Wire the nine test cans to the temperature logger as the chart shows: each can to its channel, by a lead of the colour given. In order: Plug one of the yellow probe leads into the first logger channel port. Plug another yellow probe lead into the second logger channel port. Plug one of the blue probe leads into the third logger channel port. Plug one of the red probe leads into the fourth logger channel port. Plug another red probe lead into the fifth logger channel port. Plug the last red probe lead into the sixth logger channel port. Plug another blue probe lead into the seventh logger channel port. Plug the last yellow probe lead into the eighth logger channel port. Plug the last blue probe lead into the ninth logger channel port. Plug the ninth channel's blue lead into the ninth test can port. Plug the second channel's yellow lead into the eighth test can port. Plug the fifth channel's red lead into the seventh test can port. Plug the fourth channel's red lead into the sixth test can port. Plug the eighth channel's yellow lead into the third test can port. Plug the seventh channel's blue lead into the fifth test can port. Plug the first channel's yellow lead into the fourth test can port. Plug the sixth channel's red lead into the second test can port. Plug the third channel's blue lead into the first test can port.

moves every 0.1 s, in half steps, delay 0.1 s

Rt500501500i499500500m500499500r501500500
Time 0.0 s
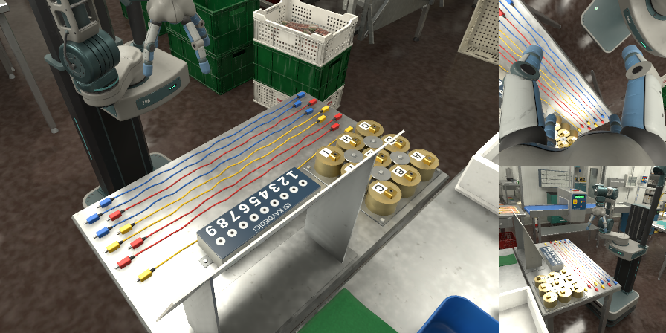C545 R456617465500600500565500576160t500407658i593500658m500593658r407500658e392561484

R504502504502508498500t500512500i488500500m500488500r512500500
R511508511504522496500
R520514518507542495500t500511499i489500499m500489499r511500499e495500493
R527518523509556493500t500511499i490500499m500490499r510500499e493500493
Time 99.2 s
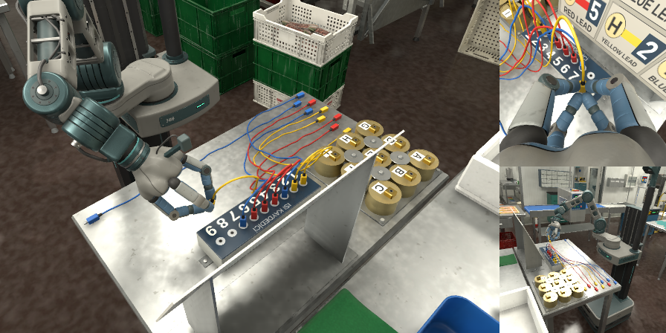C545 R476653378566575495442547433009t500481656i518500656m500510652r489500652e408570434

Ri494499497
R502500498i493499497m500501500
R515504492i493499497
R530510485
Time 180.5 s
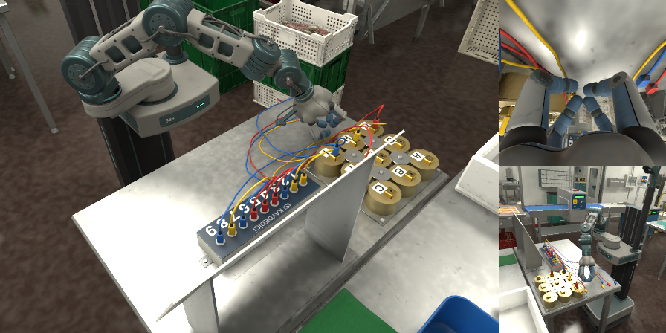C545 R556675469554582520529459587039t500468656i526500654m500526654r474500654e456593461

R511502525500510500500t500497502i506500503m500506503r493500503
R509506527500508500500t500502500i496500499m500496499r504500499
R509506527500508500500t500509497i484500494m500483494r516500494
R507506525502510500500t500518492i471500486m500470486r530500486
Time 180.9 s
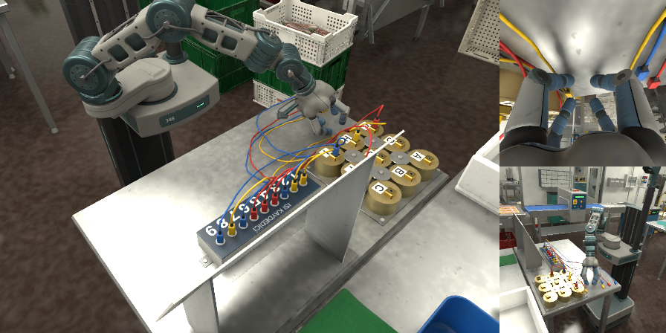C545 R559675475555582516535460584037t500470656i526500656m500527655r473500656e457592465

R506504519500510500500t500519491i471500484m500471484r529500484e511492513
R502502514500508500500t500513495i482500491m500482491r519500491e509486509
R501502510500506500500t500489508i518500510m500517510r482500510e507490507
Rt500488508m500517510
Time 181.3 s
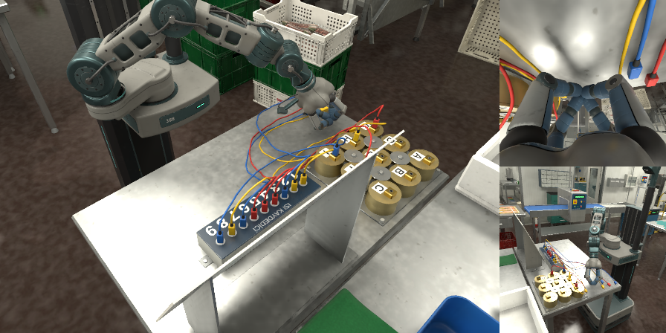C545 R559676478556582513540459582009t500484652i511500650m500512650r489500650e459590467

Rt500488506m500515507
hold
Ri505500501
R500502500t500490501i510500501m500506500r494500500
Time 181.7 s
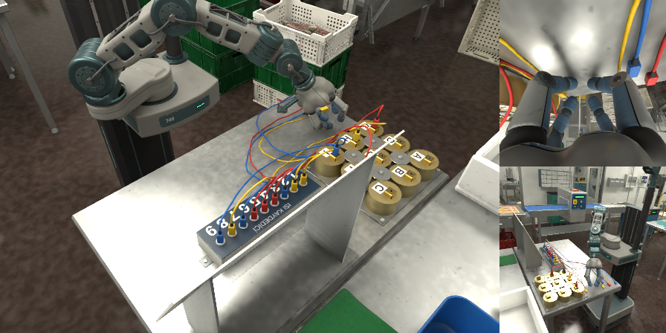C545 R560676478556582513540459582033t500475657i525500657m500527657r473500658e459590467

R500496502t500476501i524500500m500517500r482500500
R502488502500500502500t500467500i538500499m500526500r474500500
R510482503502502504500t500464499i537500498m500522500r478500500
R518480502501504506500t500472498i529500497
